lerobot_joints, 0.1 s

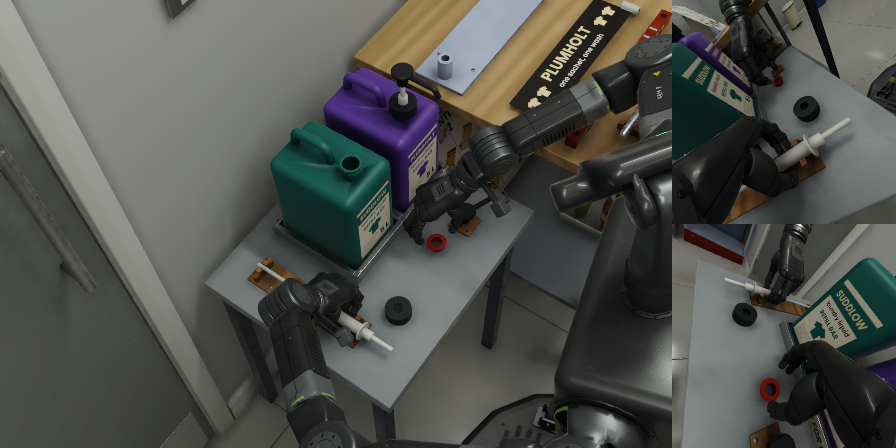R joints 36 73 -57 117 56 -35 9, 411 -276 51, 1 0 -100, 79 61 0, 50, tips 15 14 124, 24 80 125, 6 79 125, -10 40 66, -21 39 60. L joints 72 11 -83 61 100 -58 -65, 509 -49 33, 0 0 -100, 22 98 0, 35, tips 15 -22 125, 24 -72 125, 6 -72 125, -10 -40 66, -21 -39 59. Torso joints 190. Base. Camera 127 541 1397, 29 -47 -83, -91 -41 -8
{"right_j1.pos": 35.9, "right_j2.pos": 73.1, "right_j3.pos": -57.3, "right_j4.pos": 116.8, "right_j5.pos": 56.0, "right_j6.pos": -35.4, "right_j7.pos": 9.3, "right_grip.pos": 52, "right_thumb_x.pos": 15.3, "right_thumb_y.pos": 14.3, "right_thumb_z.pos": 124.4, "right_index_x.pos": 23.7, "right_index_y.pos": 79.7, "right_index_z.pos": 125.3, "right_middle_x.pos": 6.1, "right_middle_y.pos": 79.0, "right_middle_z.pos": 125.4, "right_ring_x.pos": -9.8, "right_ring_y.pos": 39.8, "right_ring_z.pos": 65.9, "right_little_x.pos": -21.1, "right_little_y.pos": 39.5, "right_little_z.pos": 59.6, "left_j1.pos": 71.7, "left_j2.pos": 11.4, "left_j3.pos": -83.1, "left_j4.pos": 61.2, "left_j5.pos": 99.9, "left_j6.pos": -58.3, "left_j7.pos": -64.8, "left_grip.pos": 36, "left_thumb_x.pos": 15.4, "left_thumb_y.pos": -22.0, "left_thumb_z.pos": 124.6, "left_index_x.pos": 23.8, "left_index_y.pos": -72.1, "left_index_z.pos": 125.1, "left_middle_x.pos": 6.0, "left_middle_y.pos": -71.6, "left_middle_z.pos": 125.3, "left_ring_x.pos": -9.7, "left_ring_y.pos": -40.0, "left_ring_z.pos": 65.8, "left_little_x.pos": -20.9, "left_little_y.pos": -39.2, "left_little_z.pos": 59.5, "t1.pos": 190.0, "forward.pos": 0.0, "left.pos": 0.0, "turn_left.pos": 0.0}

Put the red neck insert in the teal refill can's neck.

{"right_j1.pos": 33.9, "right_j2.pos": 71.2, "right_j3.pos": -58.2, "right_j4.pos": 113.9, "right_j5.pos": 53.9, "right_j6.pos": -33.0, "right_j7.pos": 8.8, "right_grip.pos": 52, "right_thumb_x.pos": 15.2, "right_thumb_y.pos": 15.1, "right_thumb_z.pos": 124.4, "right_index_x.pos": 23.7, "right_index_y.pos": 79.3, "right_index_z.pos": 124.6, "right_middle_x.pos": 6.2, "right_middle_y.pos": 78.3, "right_middle_z.pos": 125.4, "right_ring_x.pos": -9.8, "right_ring_y.pos": 39.8, "right_ring_z.pos": 65.7, "right_little_x.pos": -20.8, "right_little_y.pos": 39.5, "right_little_z.pos": 59.8, "left_j1.pos": 71.8, "left_j2.pos": 11.4, "left_j3.pos": -83.1, "left_j4.pos": 61.2, "left_j5.pos": 99.9, "left_j6.pos": -58.3, "left_j7.pos": -64.8, "left_grip.pos": 28, "left_thumb_x.pos": 15.4, "left_thumb_y.pos": -27.0, "left_thumb_z.pos": 124.6, "left_index_x.pos": 23.8, "left_index_y.pos": -68.1, "left_index_z.pos": 125.1, "left_middle_x.pos": 6.0, "left_middle_y.pos": -66.6, "left_middle_z.pos": 125.3, "left_ring_x.pos": -9.7, "left_ring_y.pos": -40.1, "left_ring_z.pos": 66.3, "left_little_x.pos": -20.6, "left_little_y.pos": -39.2, "left_little_z.pos": 59.7, "t1.pos": 189.9, "forward.pos": 0.0, "left.pos": 0.1, "turn_left.pos": 0.0}
